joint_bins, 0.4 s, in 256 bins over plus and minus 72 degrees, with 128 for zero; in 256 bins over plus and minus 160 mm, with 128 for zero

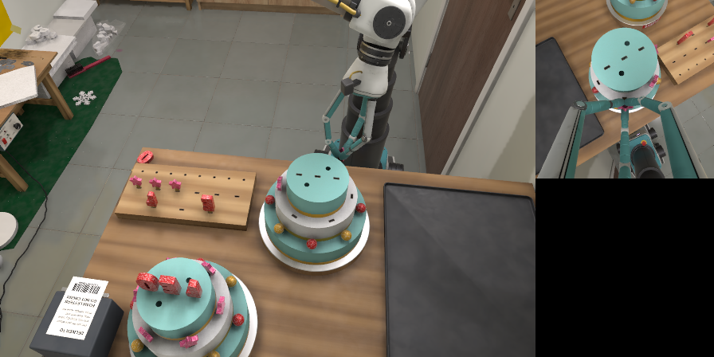R joints 115 26 -111 116 -95 80 52, 469 -50 996, 33 -14 -93, -77 -61 -18, 3, tips 0 -7 198, 5 2 199, -9 6 199. Torso joints 369. Base. Camera 1036 -24 1638, -58 -19 -79, -27 96 -4

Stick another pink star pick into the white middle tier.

127 128 127 127 127 128 126 0 128 128 128 128 128 128 128 128 128 128 128 128 128
